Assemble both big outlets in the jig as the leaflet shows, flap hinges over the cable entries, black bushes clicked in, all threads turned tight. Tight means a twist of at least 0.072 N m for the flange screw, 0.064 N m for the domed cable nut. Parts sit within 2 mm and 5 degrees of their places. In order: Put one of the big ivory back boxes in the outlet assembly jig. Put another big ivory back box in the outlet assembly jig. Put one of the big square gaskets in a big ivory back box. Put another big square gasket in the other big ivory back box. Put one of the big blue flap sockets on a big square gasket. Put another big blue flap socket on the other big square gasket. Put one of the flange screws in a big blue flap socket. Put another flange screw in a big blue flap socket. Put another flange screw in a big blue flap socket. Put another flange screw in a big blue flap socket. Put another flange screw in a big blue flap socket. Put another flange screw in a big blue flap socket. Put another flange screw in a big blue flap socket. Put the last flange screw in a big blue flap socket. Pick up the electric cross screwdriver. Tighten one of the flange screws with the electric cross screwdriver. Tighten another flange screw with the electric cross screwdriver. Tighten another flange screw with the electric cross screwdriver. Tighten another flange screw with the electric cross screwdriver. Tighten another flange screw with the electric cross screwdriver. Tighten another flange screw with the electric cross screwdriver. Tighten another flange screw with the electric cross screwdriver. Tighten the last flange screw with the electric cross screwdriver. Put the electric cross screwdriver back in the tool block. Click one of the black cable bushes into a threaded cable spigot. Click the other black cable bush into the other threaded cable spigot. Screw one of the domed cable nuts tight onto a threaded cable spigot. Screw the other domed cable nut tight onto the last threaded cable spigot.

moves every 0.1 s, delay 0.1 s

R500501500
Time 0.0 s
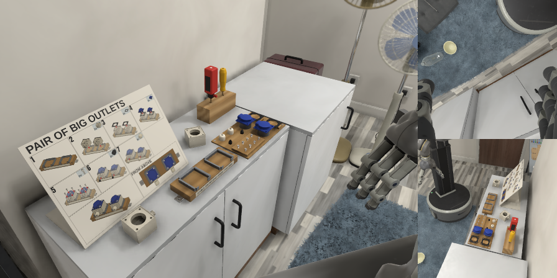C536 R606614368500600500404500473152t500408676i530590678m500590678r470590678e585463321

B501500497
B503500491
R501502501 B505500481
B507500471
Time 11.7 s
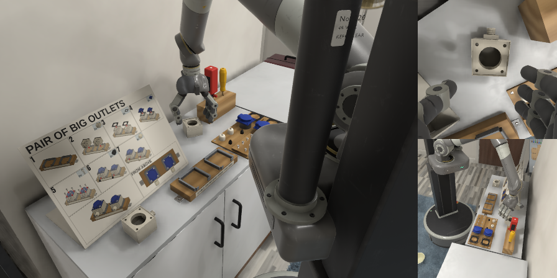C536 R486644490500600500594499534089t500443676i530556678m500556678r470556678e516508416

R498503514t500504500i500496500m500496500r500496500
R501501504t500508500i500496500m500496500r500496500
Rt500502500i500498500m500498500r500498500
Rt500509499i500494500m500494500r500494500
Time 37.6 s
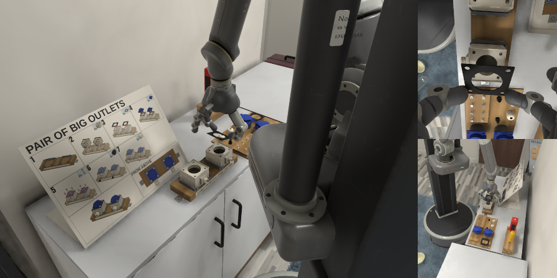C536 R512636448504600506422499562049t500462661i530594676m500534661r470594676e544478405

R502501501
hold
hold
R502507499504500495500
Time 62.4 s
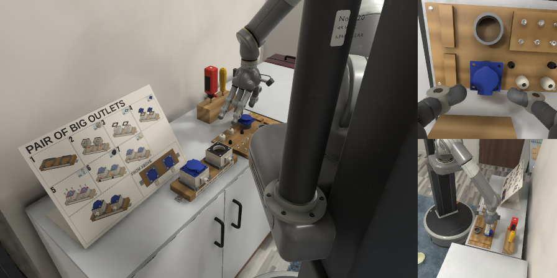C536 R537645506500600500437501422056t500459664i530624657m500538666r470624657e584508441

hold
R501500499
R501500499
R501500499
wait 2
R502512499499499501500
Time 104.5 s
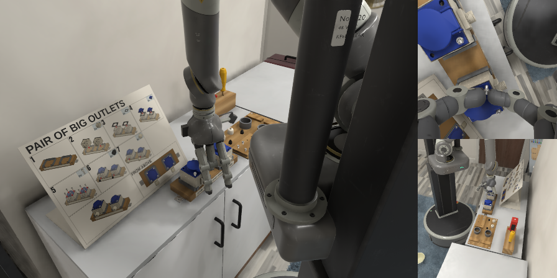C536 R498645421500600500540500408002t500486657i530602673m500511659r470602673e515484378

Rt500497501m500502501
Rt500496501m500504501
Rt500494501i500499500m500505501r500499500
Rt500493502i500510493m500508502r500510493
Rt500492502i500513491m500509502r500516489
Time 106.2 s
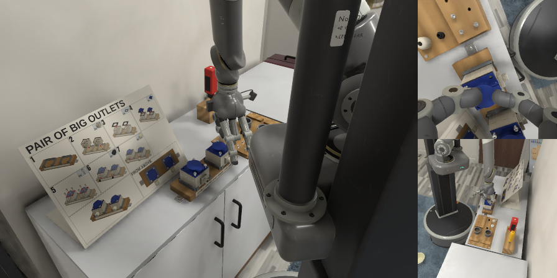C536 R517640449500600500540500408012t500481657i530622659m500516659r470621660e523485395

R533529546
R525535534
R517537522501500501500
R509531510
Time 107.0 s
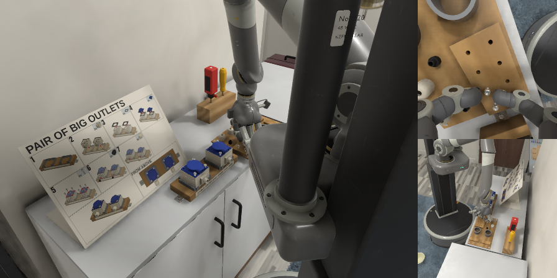C536 R532662472500600500540500408013t500481658i530624658m500517660r470624657e527505423

hold
R502501498
R503500497t500504500m500496501
Rt500505500
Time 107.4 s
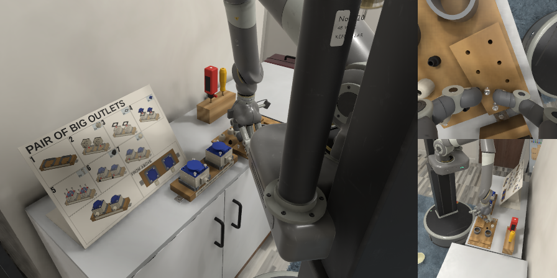C536 R532662472500600500540500408013t500481658i530624658m500517660r470624657e528505423

Rt500505500m500495500
Rt500504500m500494500
Rt500504500m500494500
Rt500504500m500495500
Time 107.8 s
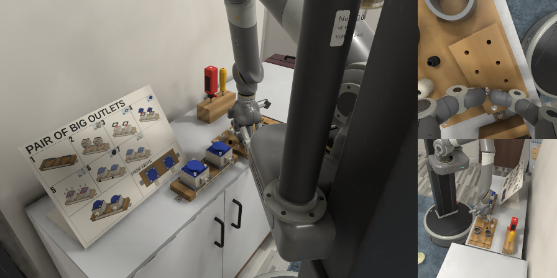C536 R532661471500600500540500408002t500486658i530624658m500512661r470624657e528504423

Rt500500499i500500499m500497498r500499501
Rt500502497i500496503m500495496r500497503
R502501499i500493506r500494505
R502491499t500504497i500494505m500495497r500492506
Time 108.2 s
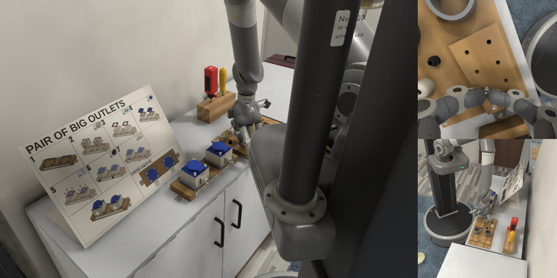C536 R532661471500600500540500408002t500485658i530618663m500510660r470623658e528504423

R500478496t500504498i500496503m500495498r500492506
R490467486i500497502r500492506e478487470
R478461475i500497502r500493505
R468464465i500497502r500492505
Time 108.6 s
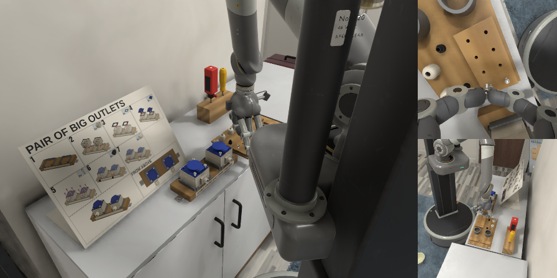C536 R529650468499600500540501408001t500486658i530612667m500510660r470613666e527497416

R462472458i500496502r500492505
R458480454
R456485452i500496502r500494504
R456490451i500494503r500495503
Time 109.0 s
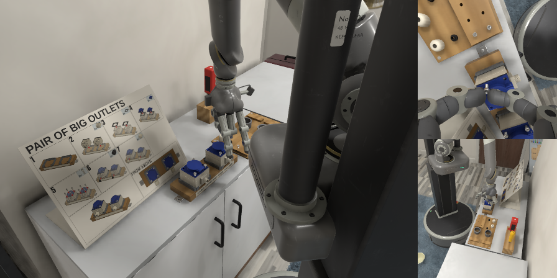C536 R511638449499600500540501408001t500486658i530608670m500510660r470604671e522485394

R456495451
R455500452i500494503
R457505453
R466514463e463528472
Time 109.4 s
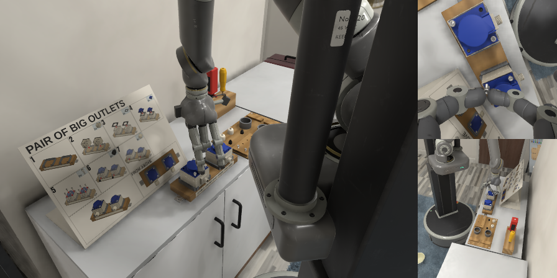C536 R491636428500600500540500408001t500486658i530601673m500510660r470600674e516482374

R478519476e461534478
R490513488e469530488
R498504496e480521497
Re484517502
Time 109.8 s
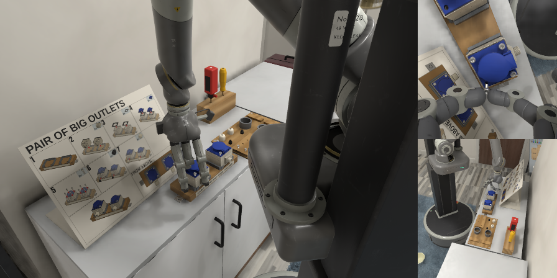C536 R482641419500600500540500408001t500486658i530600674m500510660r470600674e508488364

hold
hold
hold
R500503499
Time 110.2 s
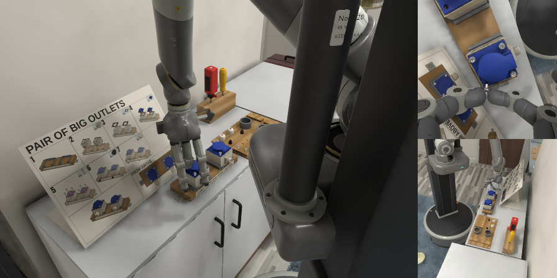C536 R482641419500600500540500408001t500486658i530600674m500510660r470600674e508488364

R499506498e478524496
R499507499e476526494
R499506499e478525495
R501505500
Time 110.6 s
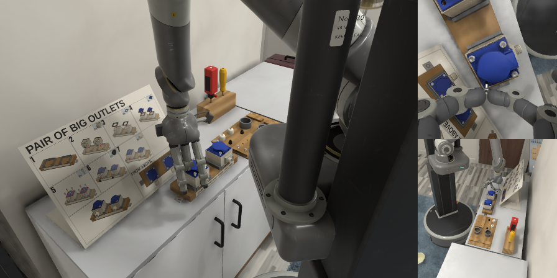C536 R481643419500600500540500408001t500486658i530600674m500510660r470600674e505490363

R502505500
hold
R501502499
hold
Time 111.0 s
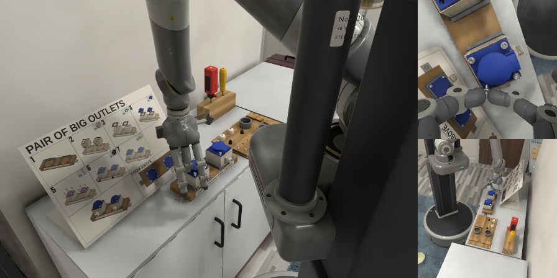C536 R481645419500600500540500408001t500486658i530600674m500510660r470600674e504492363

hold
R501502499
R501504499t500503499m500496498
Rt500501499m500499499
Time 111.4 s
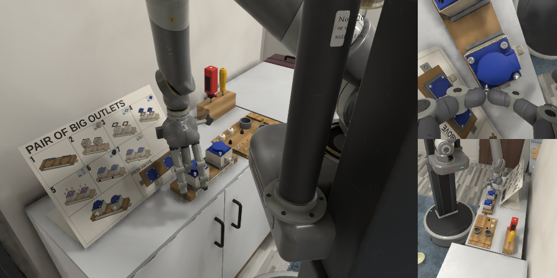C536 R481645419500600500540500408001t500486658i530600674m500510660r470600674e504492363

Rt500499500m500501500
R502501499t500498500m500502500
Rt500496500m500504500
Rt500494500i500506497m500507500r500506497
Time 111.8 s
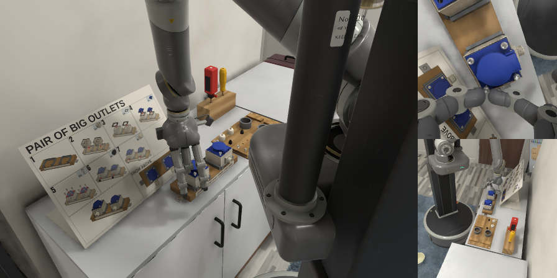C536 R481646419500600500540500408003t500485658i530600674m500511660r470600674e504492363

Rt500496500i500514492r500514491
Ri500518488r500516490
Ri500516489r500515489
Ri500511491r500511492
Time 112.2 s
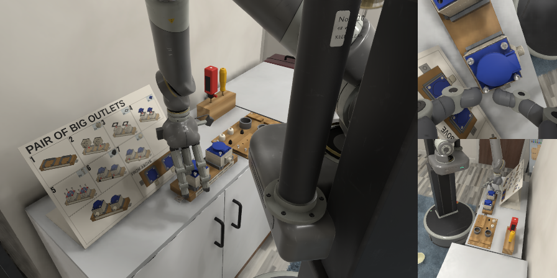C536 R481646419500600500540500408014t500480658i530615665m500518660r470615665e504492363

R502499500i500506495r500507494
R505490502i500502498r500504496
R511482507i500503497
R527482520r500505496
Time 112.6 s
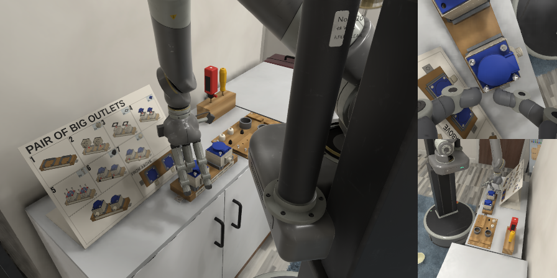C536 R483642420500600500540500408014t500480658i530620661m500518660r470620661e505491363

R543489532i500505496r500505496
R551497540
R554503542
R555509542
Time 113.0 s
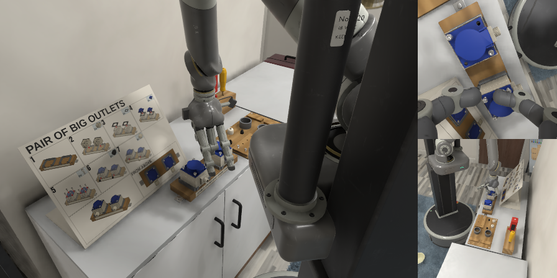C536 R501638434499600500540500408014t500480658i530622659m500518660r470624658e512486373

R555515542
R553522540
R550528538
R541536530
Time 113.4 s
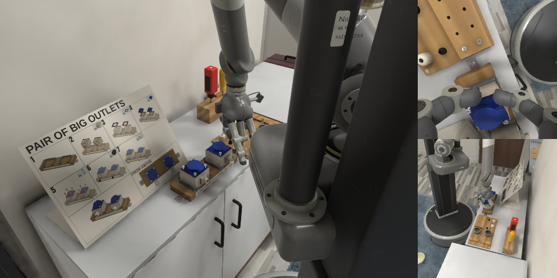C536 R524646453500600499540500408015t500480658i530623658m500518660r470624657e518490396

R530540520
R516533509
R506522502
R502511499
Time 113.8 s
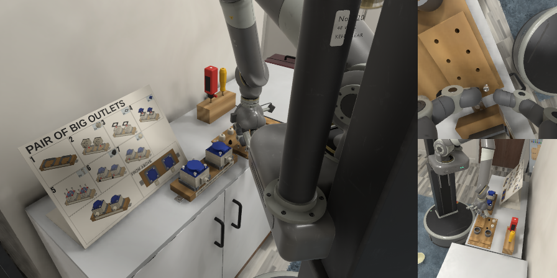C536 R534660461500600499540499408015t500480658i530623658m500518660r470624657e522501416

R502505498
hold
hold
R502500498
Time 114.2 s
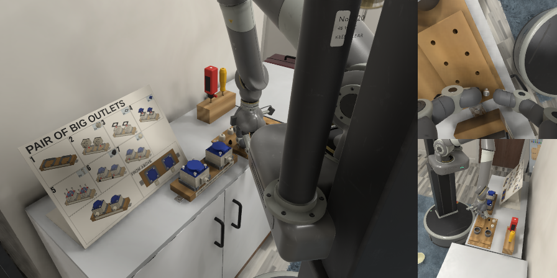C536 R534662461500600500540500408015t500480658i530623658m500518660r470624657e523503418

R503500498t500504500m500495500
Rt500505500
Rt500505500m500495500
Rt500504500m500495500
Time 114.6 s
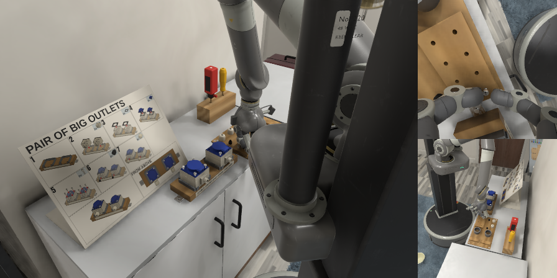C536 R534661461500600500540500408007t500483658i530623658m500514660r470624657e523503418

Rt500504500m500495500
Rt500504500m500495500
Rt500500499i500501499m500498499
Rt500502497i500499501m500495496r500497502
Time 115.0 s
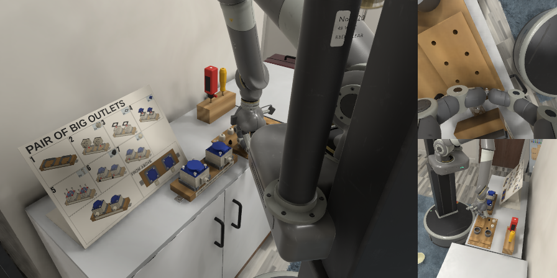C536 R534661461500600500540500408002t500486659i530623658m500511661r470624657e523503417

R502501498i500494505r500493506
R502492498t500504498i500492506m500495497r500493506
R500481497i500492506m500495498r500492506
R493469491i500492506r500492506
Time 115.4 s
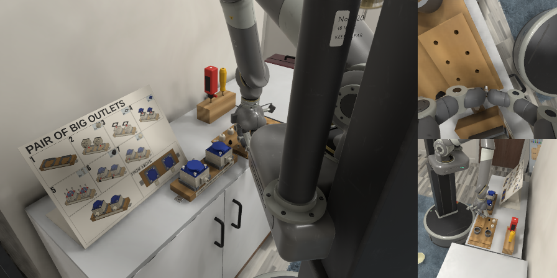C536 R534658461500600500540500408002t500485658i530616664m500510660r470618663e523501416

R485462484i500492505r500492506
R475464474i500493505r500492505
R470472468
R473485472i500496502r500497502
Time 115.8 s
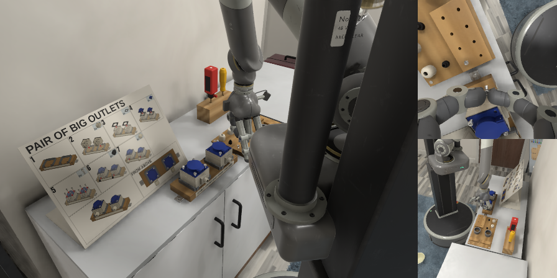C536 R525642452499600500540501408001t500486658i530608670m500510660r470608670e521490400

R481497480i500499501r500496502
R491502490
Ri500499500r500497501
R502502499i500503498r500497501
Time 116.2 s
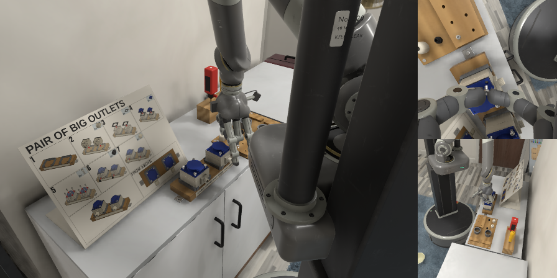C536 R518640445500600500540500408001t500486658i530607671m500510660r470603673e518486389

hold
R502502500500500500500i500500499r500498501
Ri500500499
R502503499i500499500
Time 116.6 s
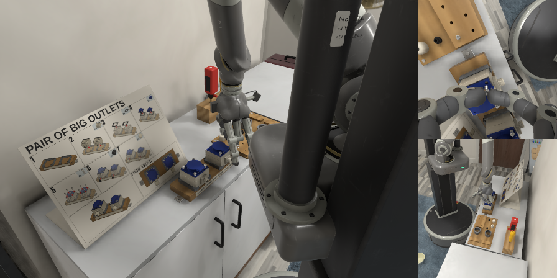C536 R518640445500600500540500408001t500486658i530607671m500510660r470600673e517486389

R502507499i500495503
R502509500
R501508500
R502507499
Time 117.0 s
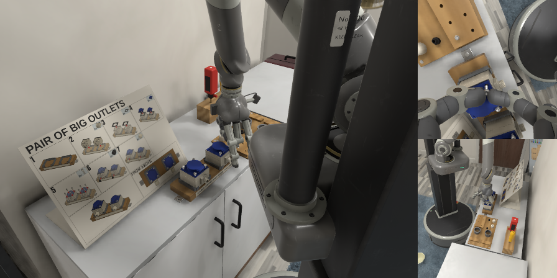C536 R518642445500600500540500408001t500486658i530603673m500510660r470600674e516488391

R502507499
R502505499
hold
hold
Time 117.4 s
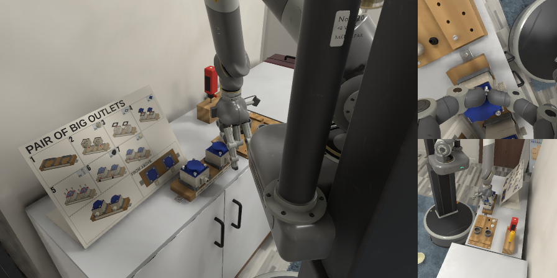C536 R518644445500600500540500408001t500486658i530602673m500510660r470600674e516489392

R502504500
R501506500t500503498i500499500m500496498
R501505499t500501499m500499499
Rt500499500i500501500m500501500
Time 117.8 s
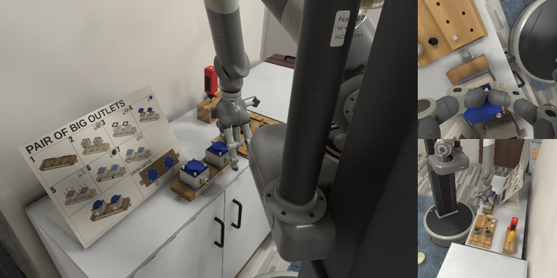C536 R518645445500600500540500408001t500486658i530601674m500510660r470600674e516490393

Rt500498500i500501500m500502500
Rt500496500m500504500
Rt500495500m500506500
Rt500494500i500511493m500508501r500512493
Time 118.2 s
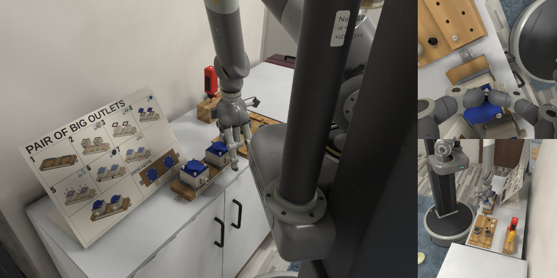C536 R518646445500600500540500408005t500483658i530602673m500512659r470600674e516490393

Rt500497500i500514491m500508501r500518489
Rt500499500i500514490m500506501r500519488
Ri500512491r500513490
R502501500i500509492r500507494
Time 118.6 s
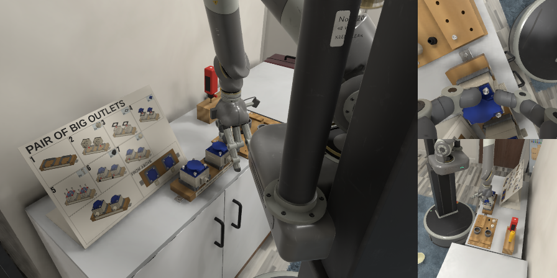C536 R518646445500600500540500408016t500480658i530616664m500519660r470618662e516490393

R503496502i500506494m500500501r500504496
R505492506m500498500r500503498
R511497517i500503497m500497500
R517507529i500503497
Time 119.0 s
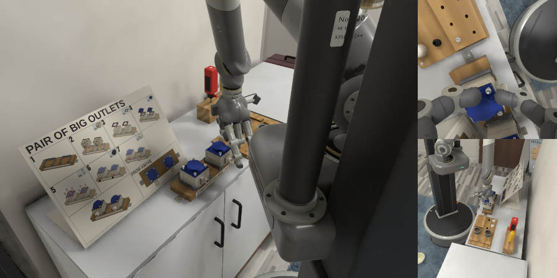C536 R519643447500600500540500408016t500480658i530619662m500519660r470624657e516489392

R521520537i500503497
R521529538i500506495
R516532527i500507494
R510531514i500508493
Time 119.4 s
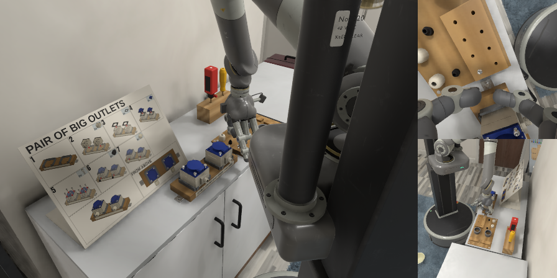C536 R527652463500600499540499408015t500480658i530620661m500518660r470625657e517498406

R505525505i500503497
R503517501
R502509499
hold
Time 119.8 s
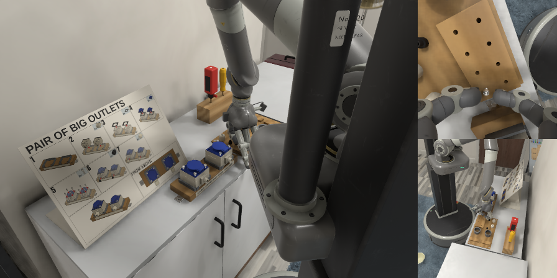C536 R528662466500600500540499408014t500480658i530624657m500518660r470624657e517506415

hold
R501500498
R500500498t500504500m500496500
Rt500505500m500495500
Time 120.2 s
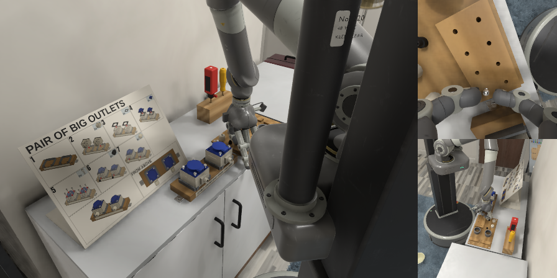C536 R528661466500600500540500408014t500480658i530624657m500517660r470624657e517506415

Rt500505500m500495500
Rt500504500m500495500
R502501499t500504500m500495500
Rt500504500m500495500
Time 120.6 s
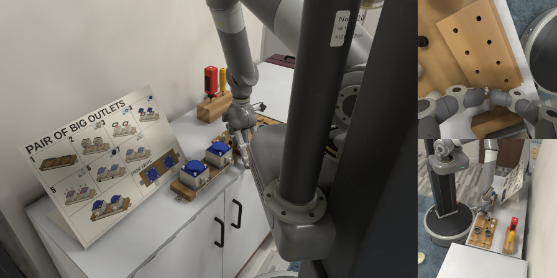C536 R528661466500600500540500408003t500485658i530624657m500511660r470624657e517506415

R502500499t500500499m500499499
R502491499t500501498i500497503m500496497r500498502
R501480498t500502497i500493506m500495496r500493506
R494466492t500503498i500493506r500492506
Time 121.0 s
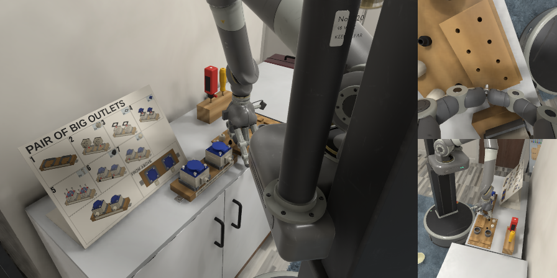C536 R528658466500600500540500408001t500485658i530623658m500510660r470624658e517505414

R486458485i500492506m500495498r500492506
R474459476i500492506r500492506
R465466468i500492506r500492505
R459479463i500492505r500492505
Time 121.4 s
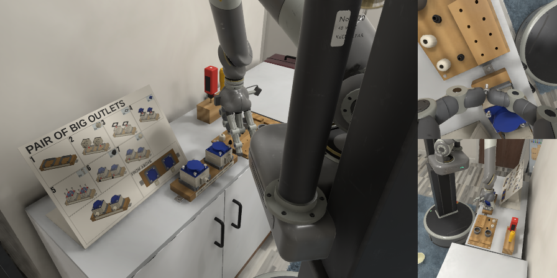C536 R518640458500600500540500408001t500485658i530613666m500510660r470613666e516492399

R459492462i500494504r500492505
R469507471i500495503r500492505
R482517482i500495503
R492514493
